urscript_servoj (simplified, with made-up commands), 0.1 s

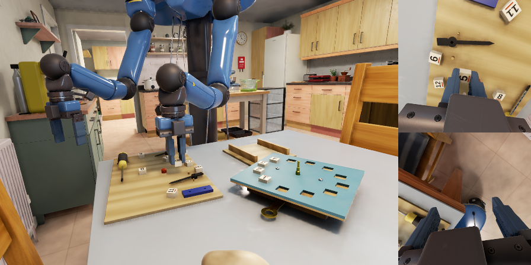R joints -8 28 83 0 -111 7, 590 -148 102, 0 0 -100, 0 -100 0, 94. L joints -2 15 95 0 -109 50, 520 202 54, 1 1 -100, 74 -67 0, 20. Torso joints 655. Base. Camera 1005 506 267, -88 -42 -24, -42 91 -5
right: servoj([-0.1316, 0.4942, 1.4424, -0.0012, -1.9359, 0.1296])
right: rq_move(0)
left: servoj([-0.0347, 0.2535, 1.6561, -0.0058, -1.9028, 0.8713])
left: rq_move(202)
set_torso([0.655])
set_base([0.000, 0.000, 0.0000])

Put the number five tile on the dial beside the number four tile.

left: servoj([-0.0154, 0.2491, 1.7149, -0.0063, -1.9472, 0.6924])
left: rq_move(255)
set_base([0.000, 0.000, 0.0002])
